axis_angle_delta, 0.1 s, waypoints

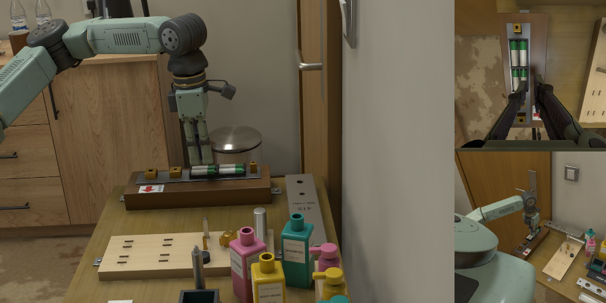R 681 36 104, 5 -1 -100, -24 -97 0, 13. Base. Camera 550 -1076 610, 15 90 -41, 98 -20 -8

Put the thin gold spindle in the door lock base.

position: -2.0 -9.7 0.4; rotation: -0.24 -0.97 0.00 11.7; gripper: 2.0
base: 0.0 0.0 0.0
